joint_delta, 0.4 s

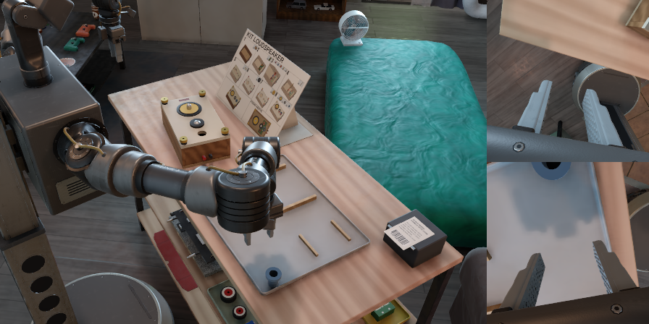R joints 117 67 -128 122 -73 2 63, 396 -443 888, 0 1 -100, -98 18 0, 56. L joints 144 56 -131 125 -80 26 -31, 402 399 1053, 0 0 -100, -3 -100 0, 36. Torso joints 693. Base. Camera -167 -1147 1892, 45 62 -64, 81 -58 1

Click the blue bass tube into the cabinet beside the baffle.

R534612453405474486302500 L499500499498500499499500 B500500500
